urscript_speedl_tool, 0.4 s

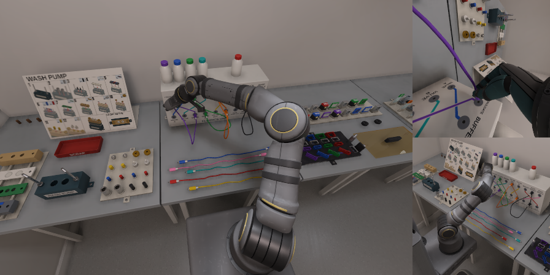R -145 496 574, -12 73 67, -92 17 -35, 0, tips 12 31 105, 14 45 106, 6 37 56. Base. Head -10 51. Camera 676, 0 78 63, 100 0 0

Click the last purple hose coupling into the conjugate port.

speedl(in_tool([-0.014, -0.004, 0.013, 0.00, 0.00, 0.00]), a=5)
rq_move(255)
set_thumb([0.000, 0.000, 0.000])
set_index([0.000, 0.000, 0.000])
set_middle([0.000, 0.000, 0.000])
set_base([0.000, 0.000, 0.000])
set_head([0.00, 0.00])
